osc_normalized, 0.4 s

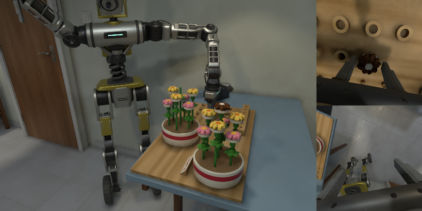R 401 -268 552, 0 0 -100, 0 -100 0, 110. L 332 453 52, 0 0 -100, 75 -67 0, 58. Base. Camera 1354 -16 572, -90 16 -40, 19 98 -4

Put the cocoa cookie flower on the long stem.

[0.000, 0.000, 0.000, 0.000, 0.000, 0.000, -1.00, 0.000, 0.000, 0.000, 0.000, 0.000, 0.000, 0.11, 0.000, 0.000, 0.000]
